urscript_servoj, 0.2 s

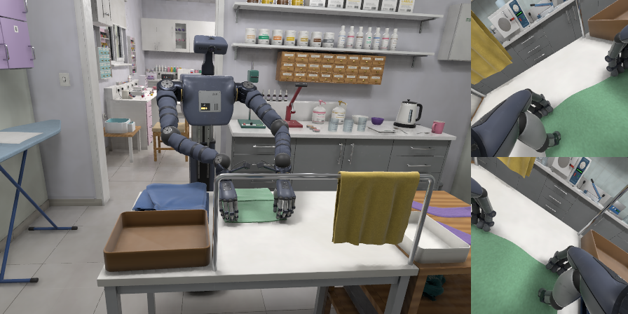R joints 56 4 -67 49 22 -53 63, 706 -18 22, 5 13 -99, 99 -14 3, 40, tips 15 19 124, 21 74 125, 4 75 125, -13 75 121, -27 77 109. L joints 60 21 -69 47 56 -38 24, 732 163 23, 1 -14 -99, -99 12 -3, 40, tips 15 -19 124, 21 -74 125, 4 -74 125, -13 -75 122, -28 -77 110. Torso joints 742. Base. Camera 1730 -333 614, -91 28 -31, 28 96 4
servoj([0.9821, 0.0727, -1.1619, 0.8613, 0.3824, -0.9306, 1.1008]) # right
rq_move(149) # right
set_thumb([0.015, 0.019, 0.124]) # right
set_index([0.021, 0.074, 0.125]) # right
set_middle([0.004, 0.075, 0.125]) # right
set_ring([-0.013, 0.075, 0.121]) # right
set_little([-0.027, 0.077, 0.109]) # right
servoj([1.0409, 0.3602, -1.2074, 0.8162, 0.9770, -0.6657, 0.4145]) # left
rq_move(149) # left
set_thumb([0.015, -0.019, 0.124]) # left
set_index([0.021, -0.074, 0.125]) # left
set_middle([0.004, -0.074, 0.125]) # left
set_ring([-0.013, -0.075, 0.122]) # left
set_little([-0.028, -0.077, 0.110]) # left
set_torso([0.742])
set_base([0.000, 0.000, 0.0000])

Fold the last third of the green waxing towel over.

servoj([0.9808, 0.0683, -1.1621, 0.8505, 0.3809, -0.9233, 1.0999]) # right
rq_move(148) # right
servoj([1.0390, 0.3543, -1.2065, 0.8046, 0.9798, -0.6598, 0.4073]) # left
set_middle([0.004, -0.075, 0.125]) # left
